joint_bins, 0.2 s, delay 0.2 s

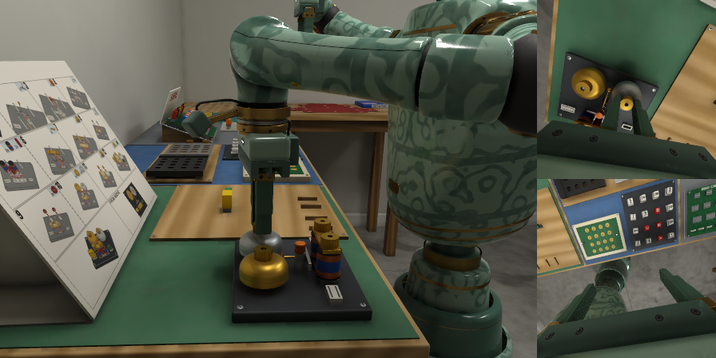R joints 131 58 -79 122 -110 145 -164, 331 -245 302, 0 0 -100, 0 -100 0, 110. L joints 82 67 -71 106 -134 116 7, 465 364 61, 0 0 -100, 14 -99 0, 21. Torso joints 293. Base. Camera 488 893 266, -6 -96 -27, -100 6 1

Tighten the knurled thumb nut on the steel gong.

128 128 128 128 128 128 128 255 136 129 117 128 133 123 47 36 128 128 128 128
